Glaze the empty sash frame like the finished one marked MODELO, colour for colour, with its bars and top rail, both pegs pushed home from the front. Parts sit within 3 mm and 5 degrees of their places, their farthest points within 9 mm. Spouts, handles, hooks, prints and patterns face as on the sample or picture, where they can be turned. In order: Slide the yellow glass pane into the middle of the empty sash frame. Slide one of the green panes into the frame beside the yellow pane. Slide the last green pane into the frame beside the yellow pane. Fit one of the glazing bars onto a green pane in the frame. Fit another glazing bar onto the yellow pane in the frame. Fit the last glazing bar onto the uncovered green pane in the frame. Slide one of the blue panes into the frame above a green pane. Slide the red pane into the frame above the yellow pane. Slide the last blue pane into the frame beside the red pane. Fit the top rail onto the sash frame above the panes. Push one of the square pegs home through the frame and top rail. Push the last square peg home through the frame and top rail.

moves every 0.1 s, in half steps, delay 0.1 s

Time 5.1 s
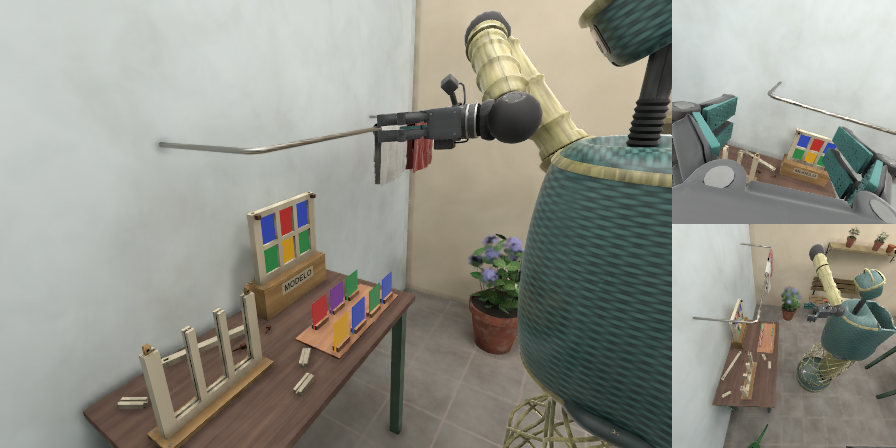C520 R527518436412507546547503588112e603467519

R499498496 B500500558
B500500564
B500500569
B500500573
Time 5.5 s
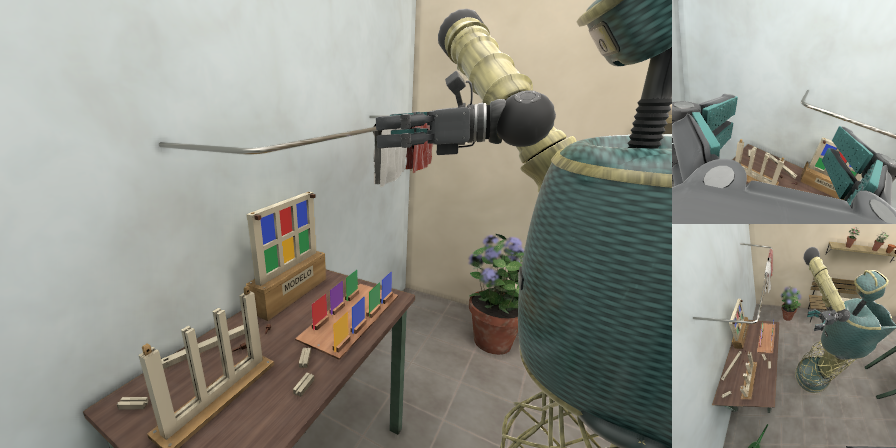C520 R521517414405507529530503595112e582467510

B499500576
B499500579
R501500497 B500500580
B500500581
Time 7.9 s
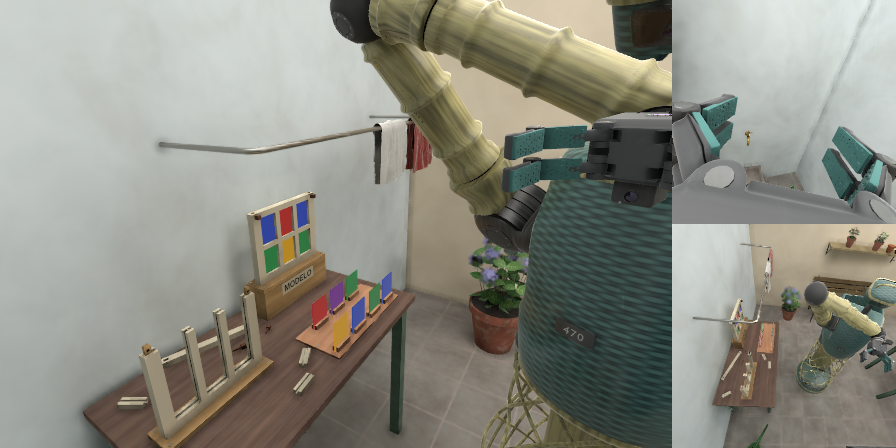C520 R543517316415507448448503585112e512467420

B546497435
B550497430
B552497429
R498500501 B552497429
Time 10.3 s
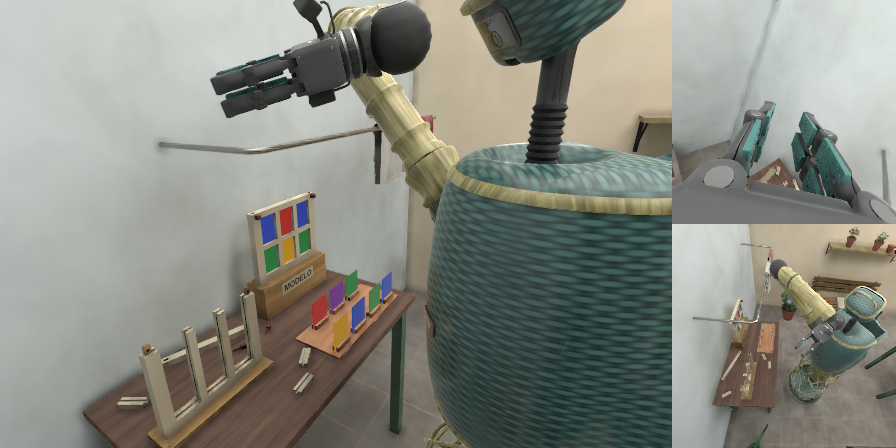C520 R466498379404527492486480597034e507472500

R513458596520490486500e550556601
R525468597518488488500e554562599
R534480598515488487500e555568593
R540494596512488489500e557574590
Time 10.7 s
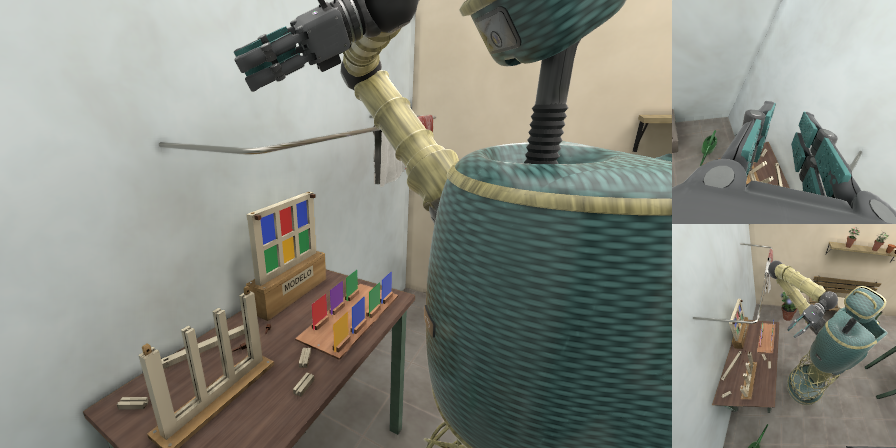C520 R471489403409540488473467591034e521489528

R541504595510488490500e559580586
R541514595508488490500e558590581
R539522595506488488500
R534528595506488488500
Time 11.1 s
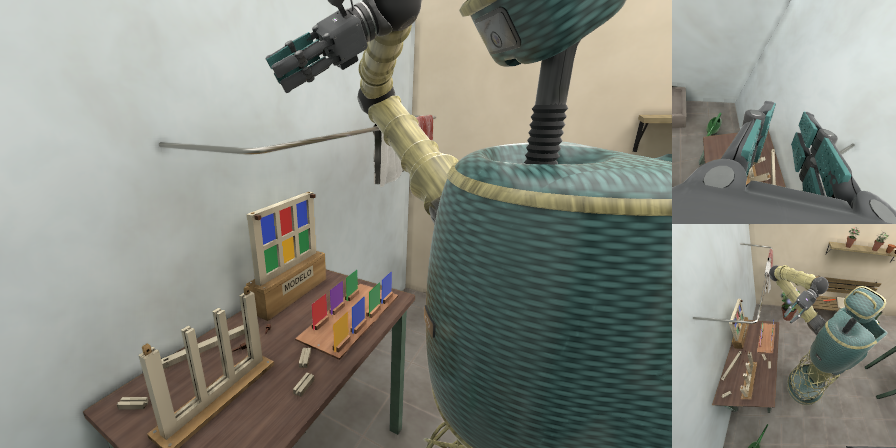C520 R479491422413546482463464586034e531503543

R530534596505488487500
R523544593503486486500
R518550592503486486500
R511556590503486486500
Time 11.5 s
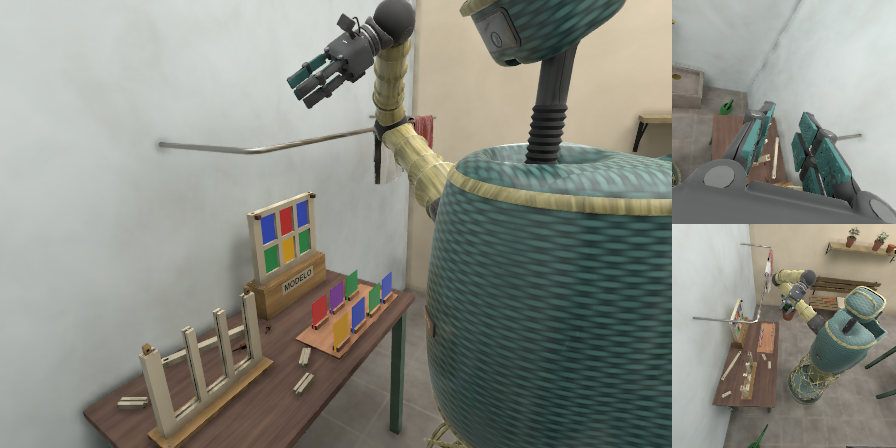C520 R485501446421555474450466579034e549534560

R507562585501486484500
R506568579499488484500
R505574574497488485500
R503582568497488485500
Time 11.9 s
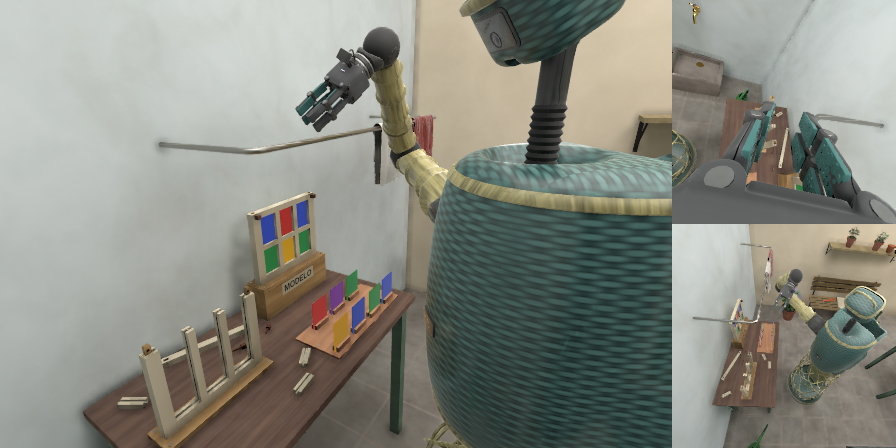C520 R486513462429562467440472574034e560553565

R503586561495488486500
R500590553495488486500
R499594547494488487500e572582489
R498596543494490487500e573576486
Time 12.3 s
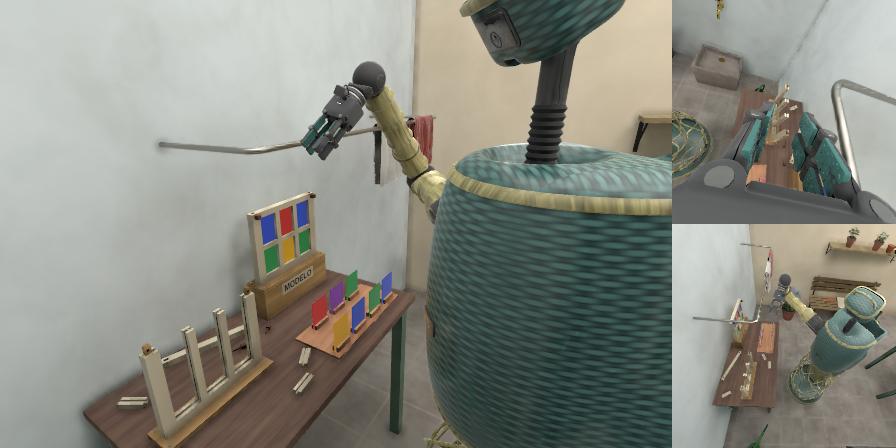C520 R486533476440567457430481569034e576576566

R500598539492490488500e571568480
R499600534492490488500
R497602531492492488500
R499602527493494490500
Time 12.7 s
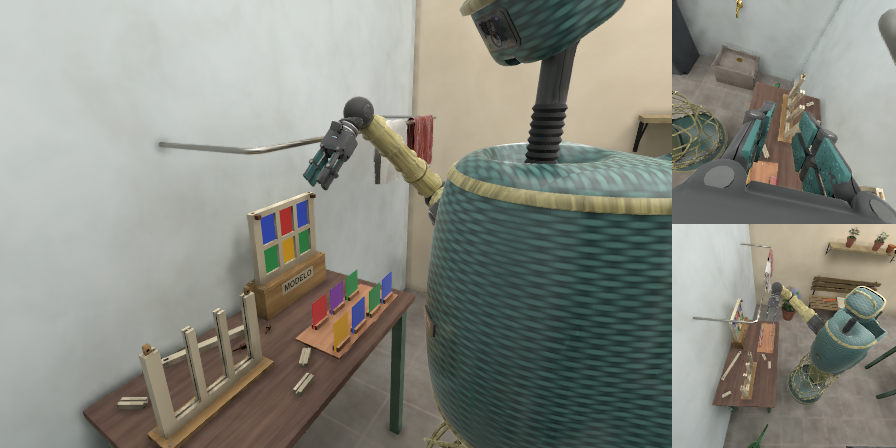C520 R486555485449569448423492564034e592592562

R503604525496494491500
R508602522497494492500
R508602519498494494500
R509604516501496494500e557528473
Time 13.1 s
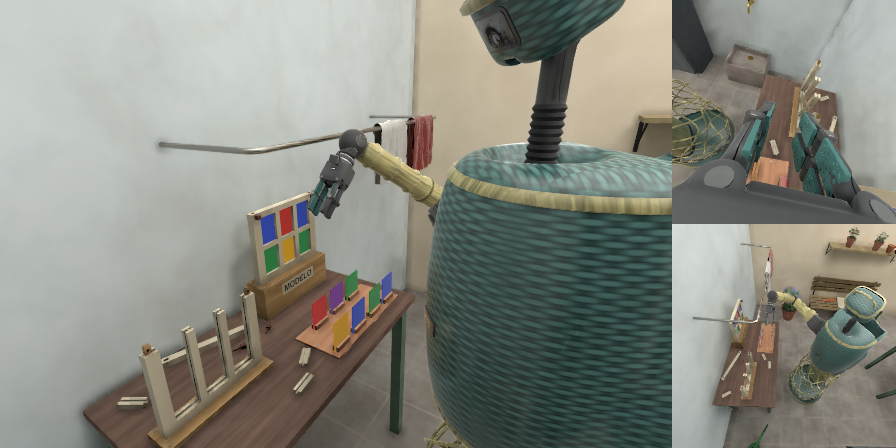C520 R486578490457570443420500560034e605603556

R510606515501496494500
R514606513501496494500
R515604514504498495500
R515604514505498497500
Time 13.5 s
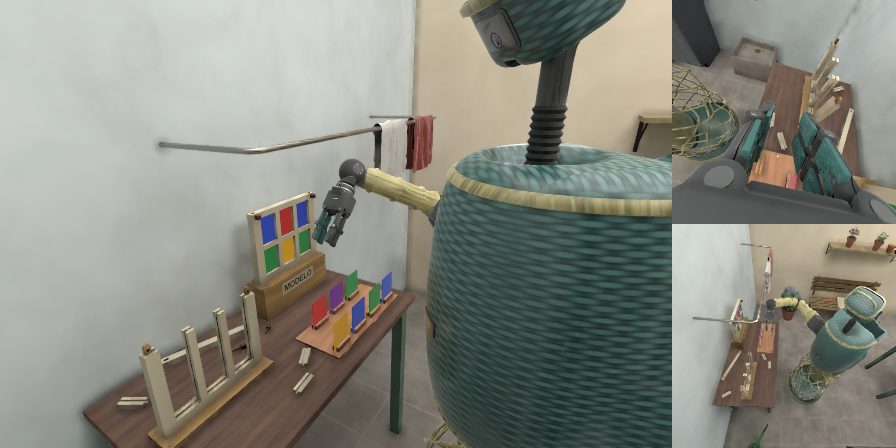C520 R488602494461571441418502557034e617610549

R515604511505498497500
R517604510505498497500
R518604509505498497500
R518606509506500498500
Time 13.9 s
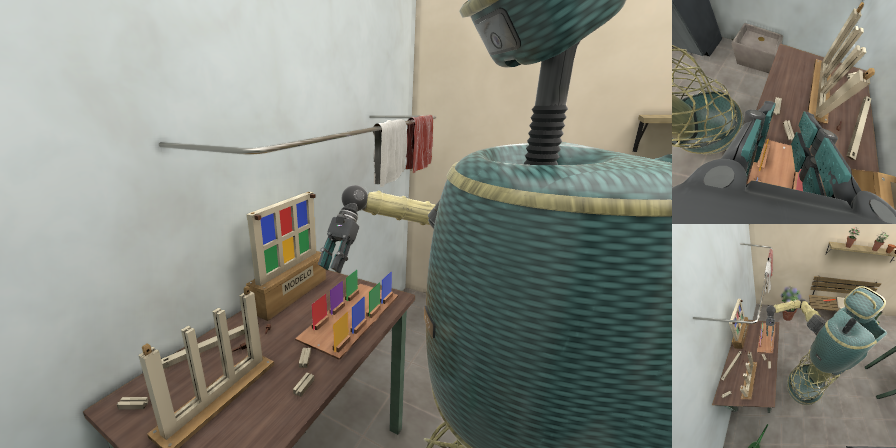C520 R492629497464574443417503556034e629614541

R517604507508500497500
R519602506508500497500
R519598506508498497500e522510480
R516584506506500498500
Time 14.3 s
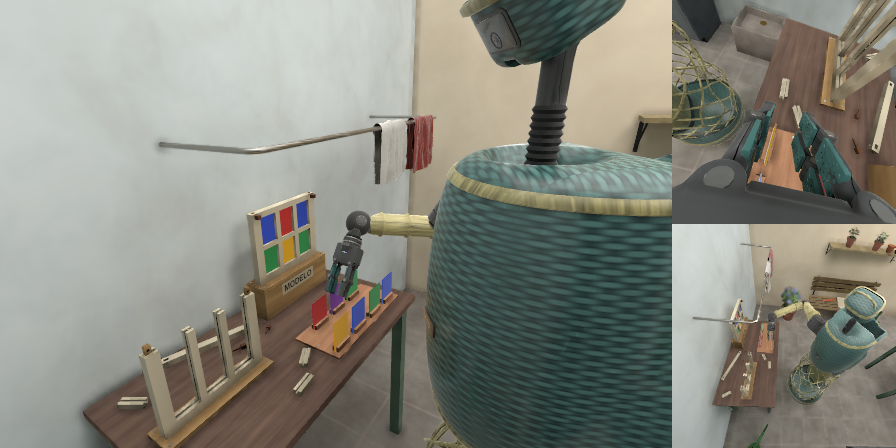C520 R495649499465577446417502556034e634615538

R512562504504500499500
R511544502504500499500
R506528501
R502514499
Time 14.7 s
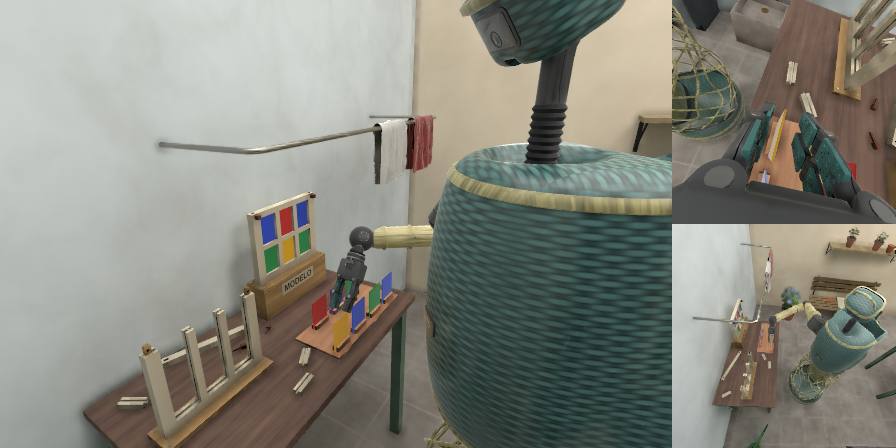C520 R498662500466578448417501555034e638617534

hold
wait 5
R499498498
hold
hold
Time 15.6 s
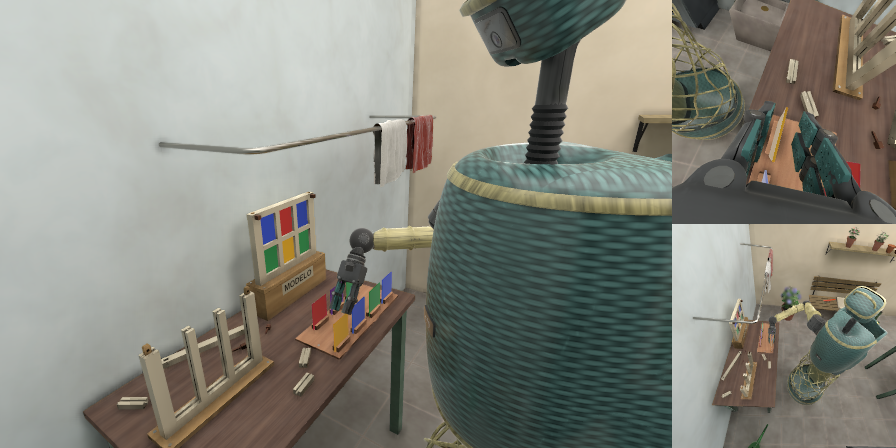C520 R498663500466579448417500555034e638617534

hold
R500508500
R501518502
R501528502
R500534500502502499500
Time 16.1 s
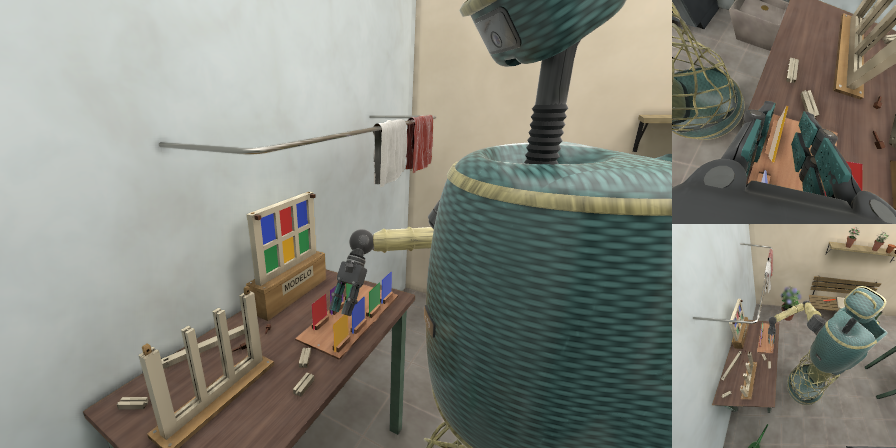C520 R498666500466579448417500555034e638618534

R498530501
R501522502e501492504
R500512500501500502500e502488506
hold
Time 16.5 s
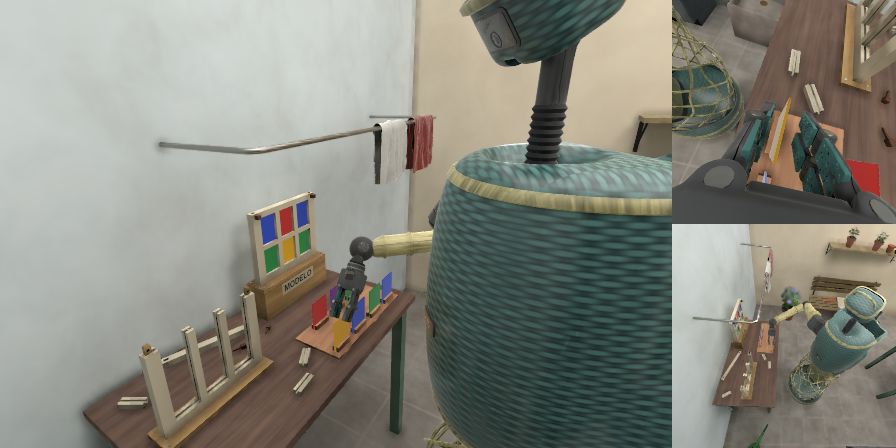C520 R497672500466579449417501556034e637617535

R502498499
R502498499500500500465
hold
hold
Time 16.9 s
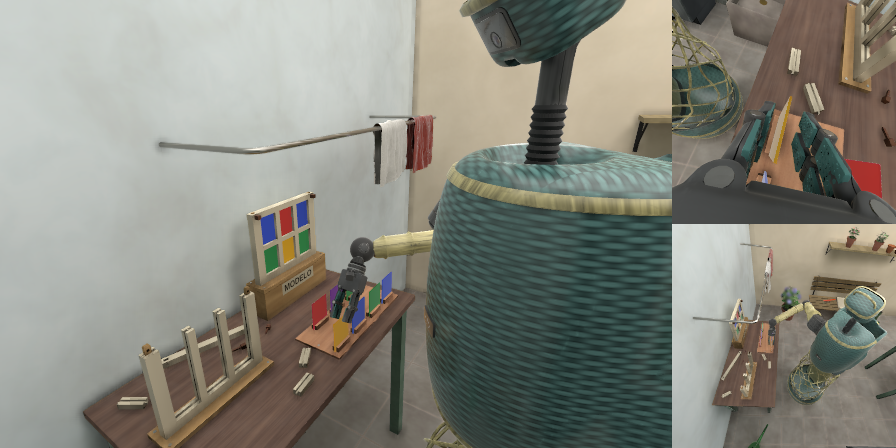C520 R498672500465579449417500556028e638616535

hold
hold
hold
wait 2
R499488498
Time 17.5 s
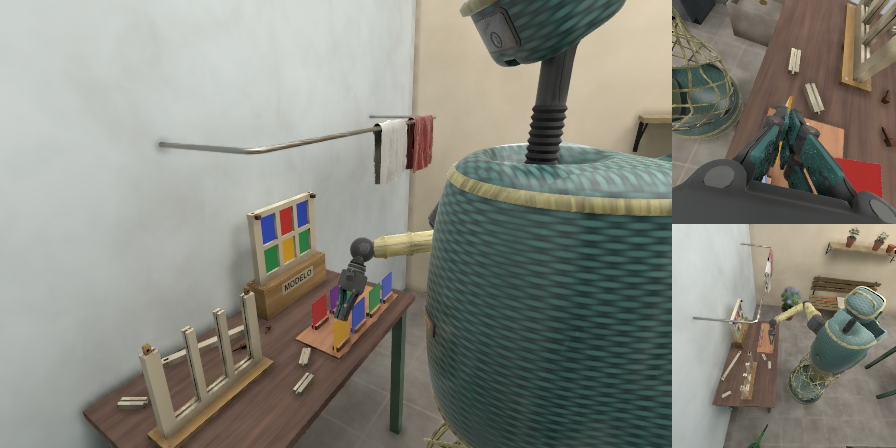C520 R498672500465579449417500556003e638616535

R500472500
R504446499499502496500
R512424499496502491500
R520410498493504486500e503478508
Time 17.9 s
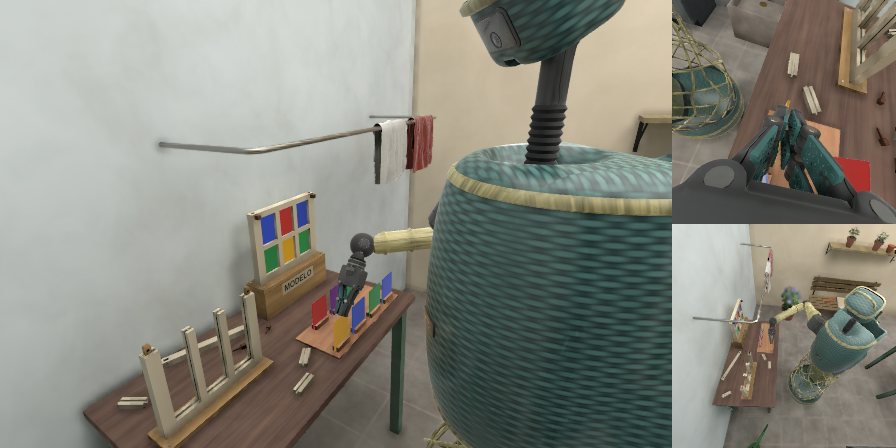C520 R498663500466579449418502557005e638612536

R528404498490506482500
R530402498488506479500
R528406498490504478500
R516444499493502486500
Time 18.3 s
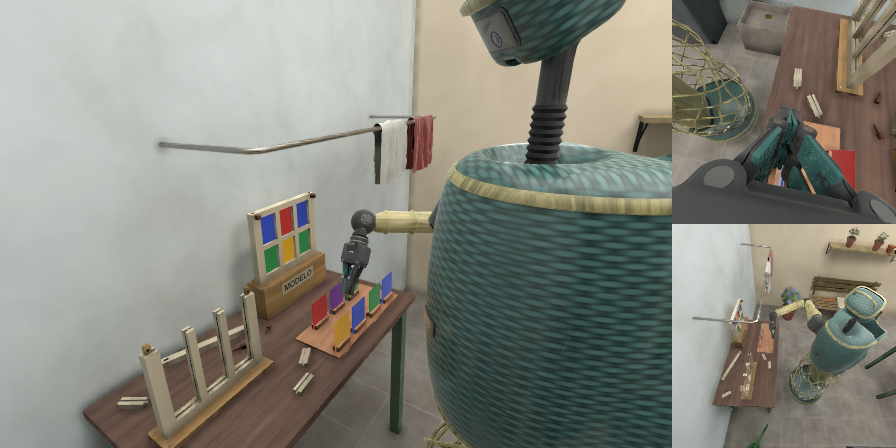C520 R504645501474580446421515560000e639608538

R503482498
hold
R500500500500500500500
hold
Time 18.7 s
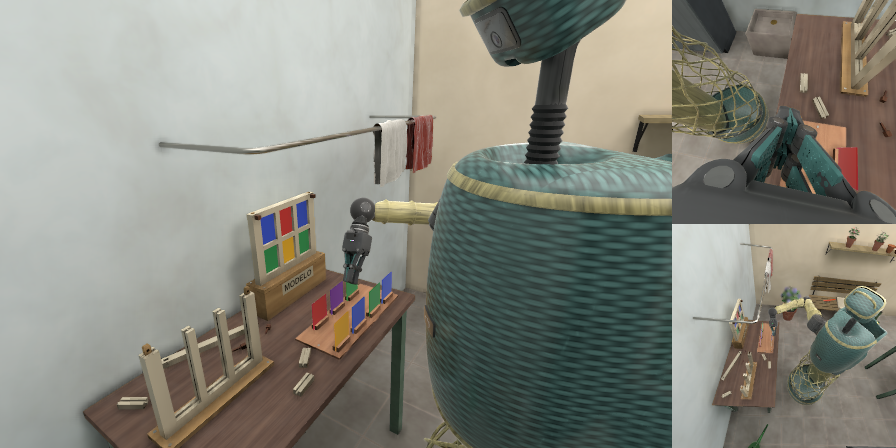C520 R506638500478580443423521560000e638606539

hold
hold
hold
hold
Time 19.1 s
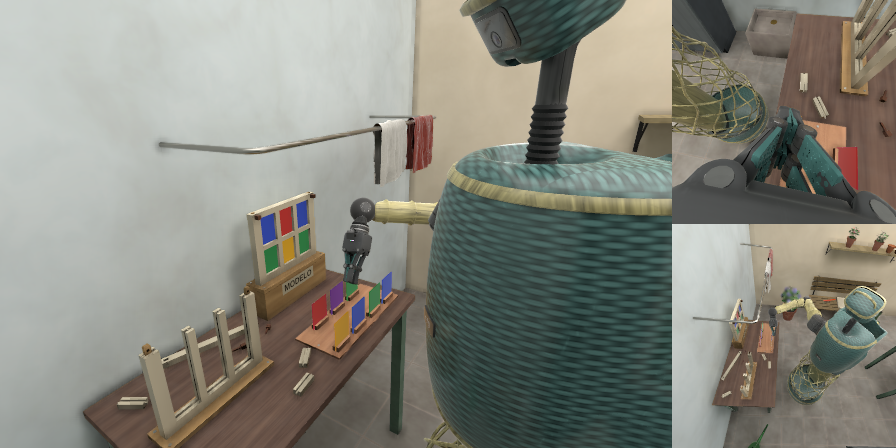C520 R506638501478580444423521560000e638606539

hold
R496506498502498499535
R489516498
R478534500506496501500
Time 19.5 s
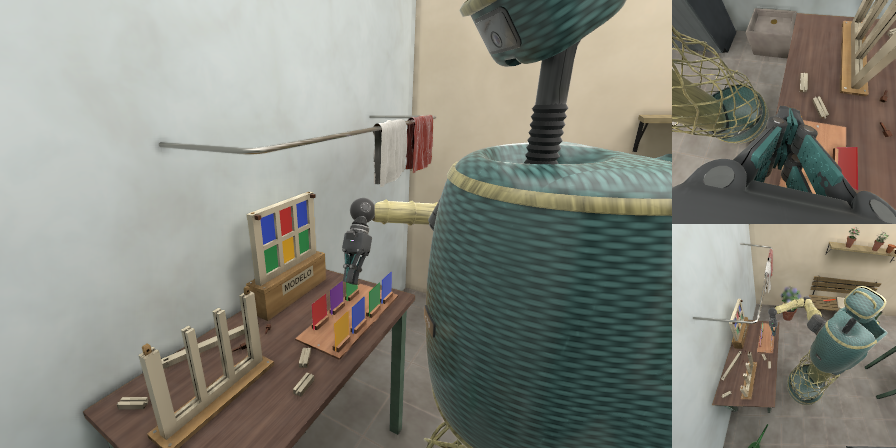C520 R505639500479580444422521559014e637605540

R472550502509492503500
R472564502510492510500
R476572500508494519500
R489566498506496523500
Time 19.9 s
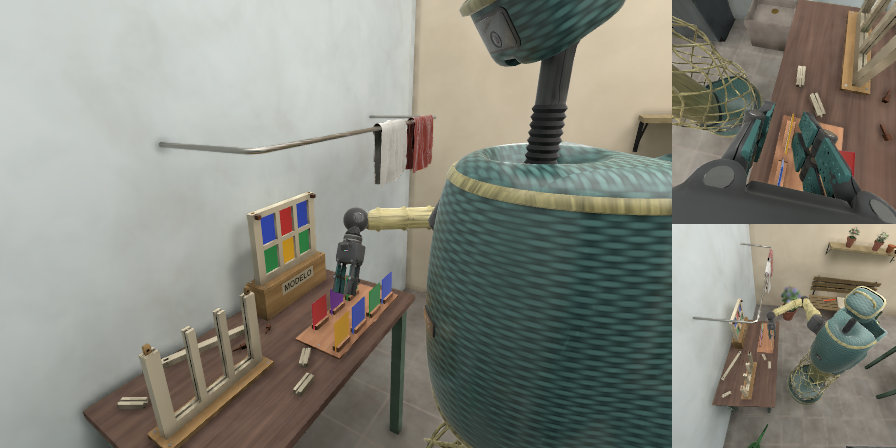C520 R499651501477582447419514556035e633606542

R497552499503500522500
R500534500501502516500
R502518499502500511500
R500508500
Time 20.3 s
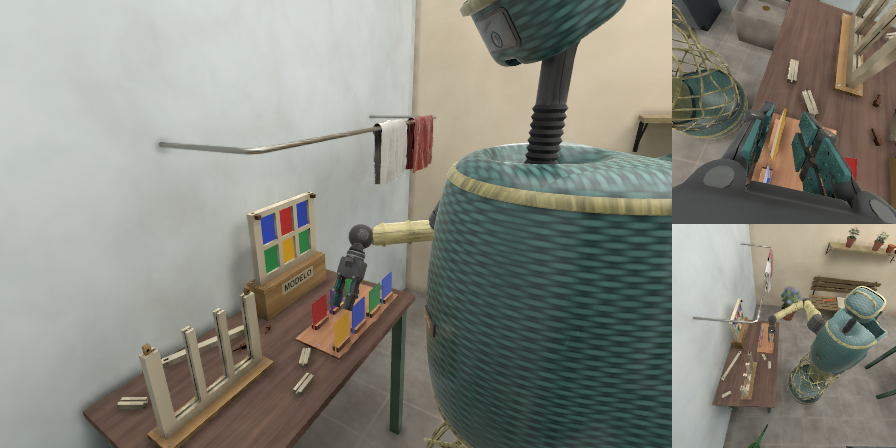C520 R498661501467579448417502556035e637611538

hold
hold
hold
hold
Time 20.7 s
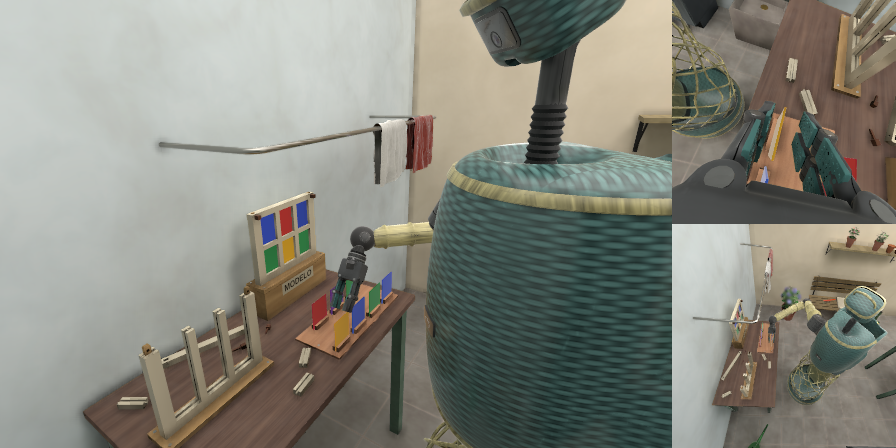C520 R498662501466579449417500556035e638611537

R502508499
R502520499e501510494
R502532499
R499536498
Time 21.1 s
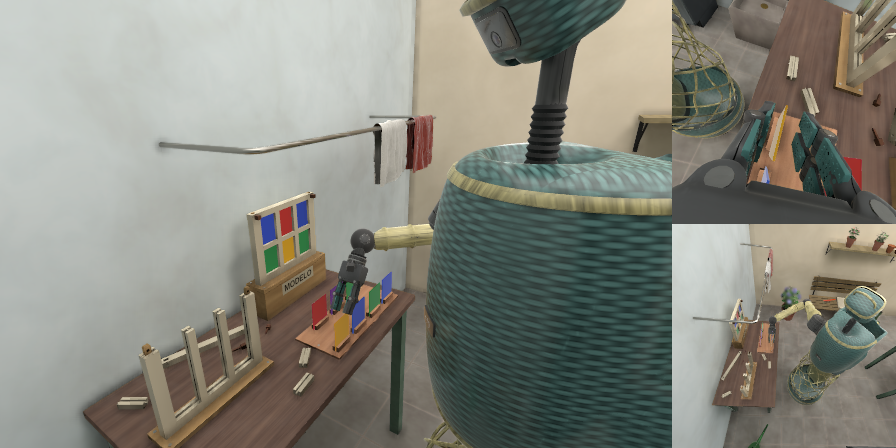C520 R498665501466579449417500556035e639612536

R500532500500500500500
R502524499
R502514499
hold
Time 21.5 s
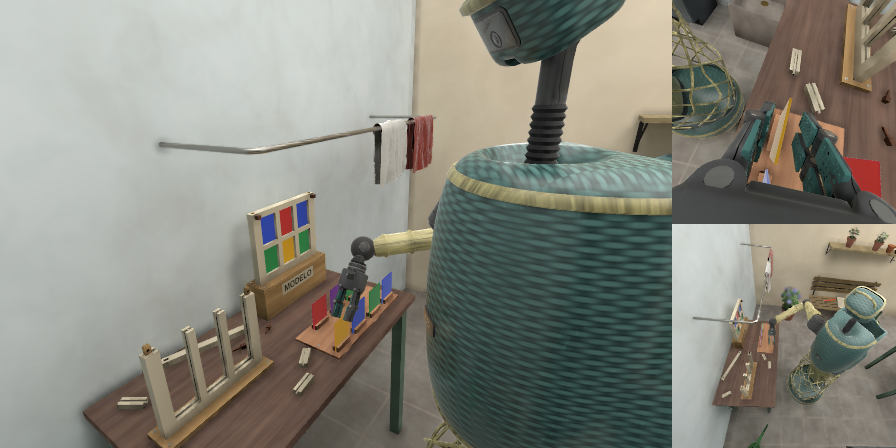C520 R498672501466579449417500556035e638614536

hold
R499498498500500500465
hold
hold
